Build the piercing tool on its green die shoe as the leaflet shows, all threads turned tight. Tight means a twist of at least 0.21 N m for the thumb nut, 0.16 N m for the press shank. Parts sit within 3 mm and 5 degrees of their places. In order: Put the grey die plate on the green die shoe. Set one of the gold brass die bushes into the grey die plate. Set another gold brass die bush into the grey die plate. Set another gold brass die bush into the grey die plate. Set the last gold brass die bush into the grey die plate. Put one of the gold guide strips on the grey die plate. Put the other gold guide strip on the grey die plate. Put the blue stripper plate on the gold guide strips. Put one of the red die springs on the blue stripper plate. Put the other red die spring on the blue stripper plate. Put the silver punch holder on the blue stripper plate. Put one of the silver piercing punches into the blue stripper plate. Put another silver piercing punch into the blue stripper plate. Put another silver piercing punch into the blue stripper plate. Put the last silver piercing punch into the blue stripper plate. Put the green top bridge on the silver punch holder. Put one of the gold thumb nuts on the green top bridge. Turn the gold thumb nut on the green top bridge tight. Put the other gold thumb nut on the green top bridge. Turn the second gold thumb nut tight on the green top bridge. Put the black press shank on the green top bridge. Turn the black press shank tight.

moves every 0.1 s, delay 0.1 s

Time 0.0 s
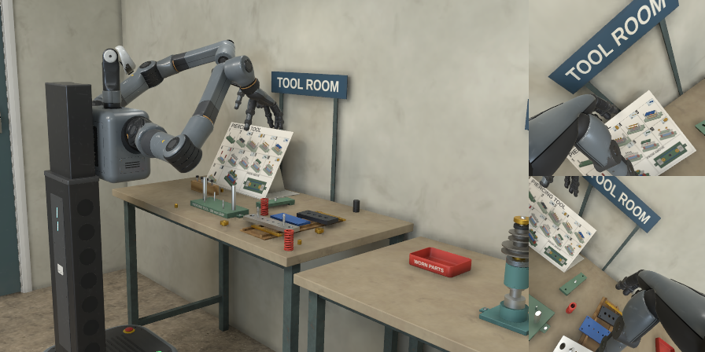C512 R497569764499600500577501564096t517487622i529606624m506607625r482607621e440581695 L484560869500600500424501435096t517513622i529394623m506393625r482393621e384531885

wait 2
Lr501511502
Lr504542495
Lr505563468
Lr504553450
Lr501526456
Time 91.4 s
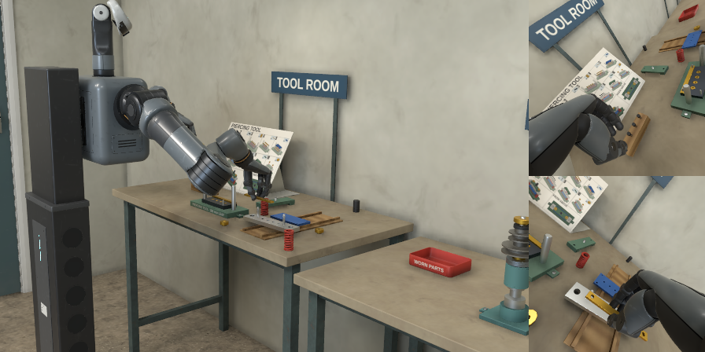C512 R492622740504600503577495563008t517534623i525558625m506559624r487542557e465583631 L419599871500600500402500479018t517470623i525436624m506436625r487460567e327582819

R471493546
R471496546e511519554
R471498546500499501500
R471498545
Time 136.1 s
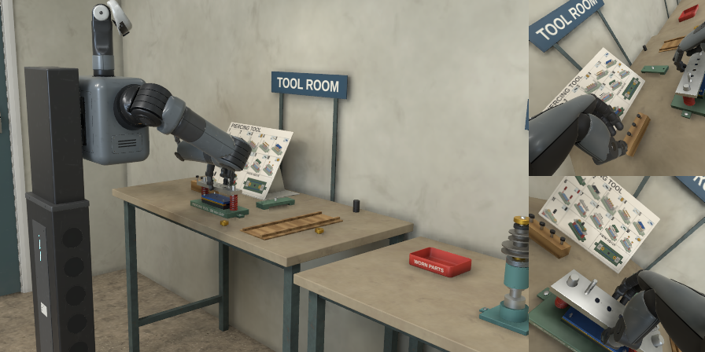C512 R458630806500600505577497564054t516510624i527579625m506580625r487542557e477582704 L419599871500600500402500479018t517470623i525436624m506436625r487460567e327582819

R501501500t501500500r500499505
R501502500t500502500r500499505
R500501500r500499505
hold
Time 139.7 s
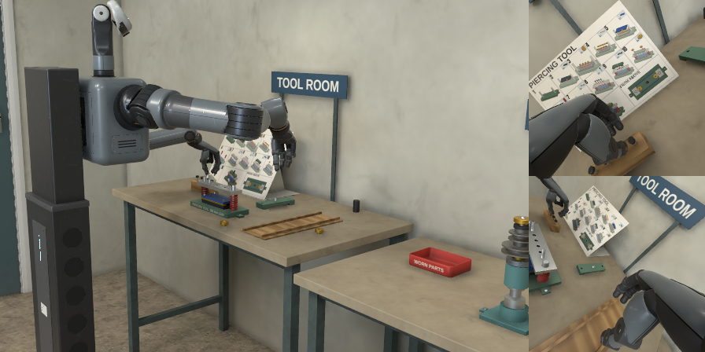C512 R514601755500600500538500593058t516509624i527584625m506584625r487540567e487551644 L446628869504600503423505437019t517471623i525436624m506436625r487460567e346597812

L502518494
L501516497t500497500i500502500m500503500
L501510499t500495500i500504500m500505500
L500505500m500505500
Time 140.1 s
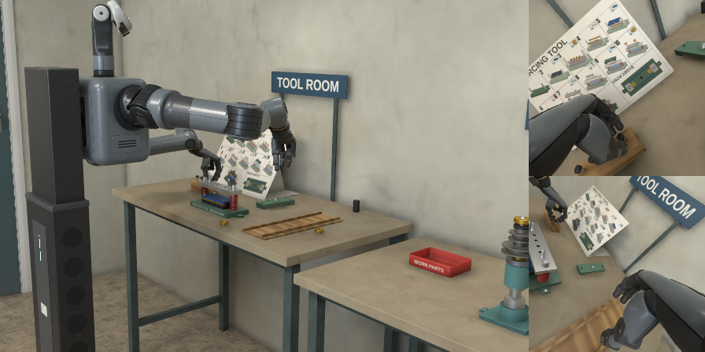C512 R514601755500600500538500593058t516509624i527584625m506584625r487540567e487551644 L447635867504600503423505437016t517470623i525437624m506437625r487460567e347599810

L500503500t500496500i500504500m500505500
Lt500496500i500504500m500505500
Lt500496500i500504500m500505500
Lt500501500i500505500m500503500
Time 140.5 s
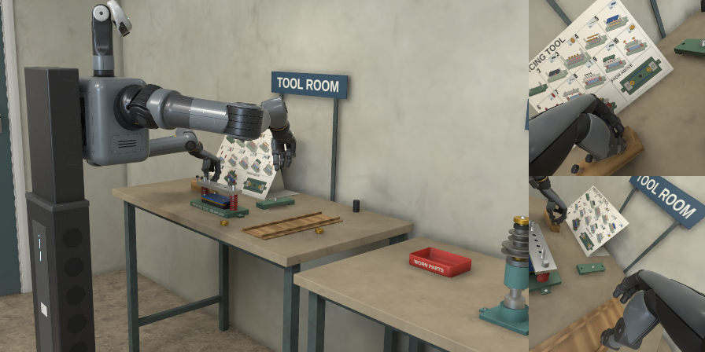C512 R514601755500600500538500593058t516509624i527584625m506584625r487540567e487551644 L447636867504600503423505437007t517465624i525441625m506443625r487460567e347599809

Lt501497499i500501500m500501499
Lt501492498i500502499m500502498r500500498
Lt501487496i500503498m500504497r500500497
hold
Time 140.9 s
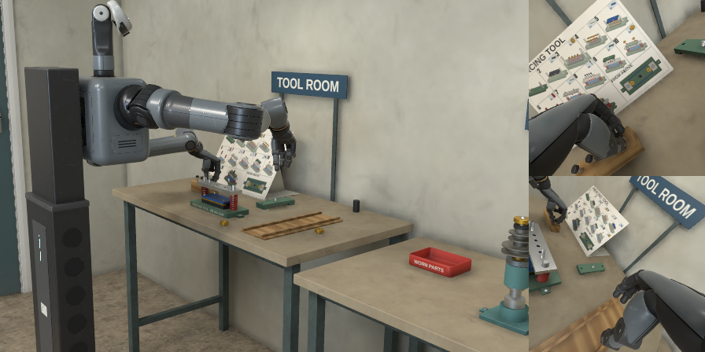C512 R514601755500600500538500593058t516509624i527584625m506584625r487540567e487551644 L447636867504600503423505437005t517465624i524442625m506444624r487460566e347599809

Li500506498m500506498r500500497
L500497500t501491497r500500497
L500493500
L500483500r500500497
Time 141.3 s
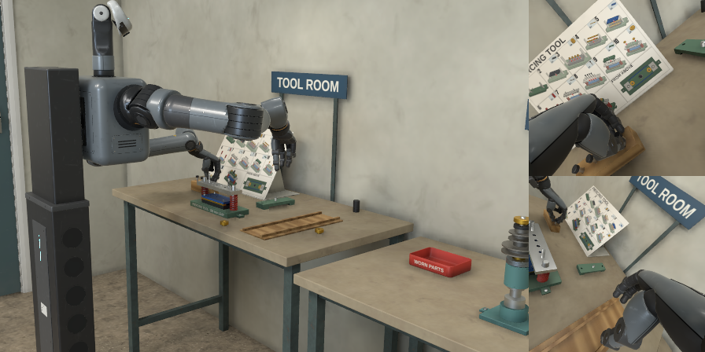C512 R514601755500600500538500593058t516509624i527584625m506584625r487540567e487551644 L447635867504600503423505437004t517464623i524442625m506444625r487460562e347599809

L500472499
L500459495
L501452488m500505498r500499498
L502454476
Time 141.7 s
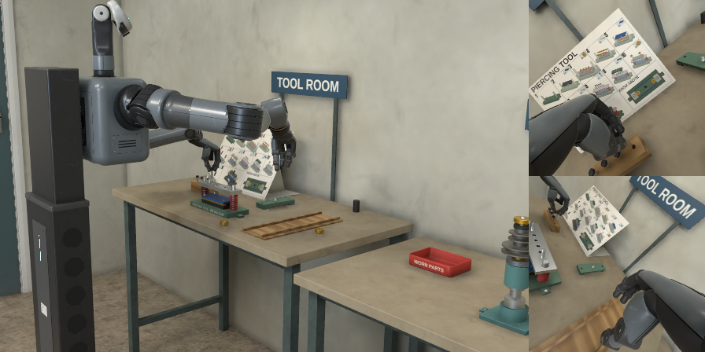C512 R514601755500600500538500593058t516509624i527584625m506584625r487540567e487551644 L447621866504600503423505437004t517464623i524442625m506445625r487460559e347597812

L504460464
L504470455500499500500r500499498
L505478450
L505483447
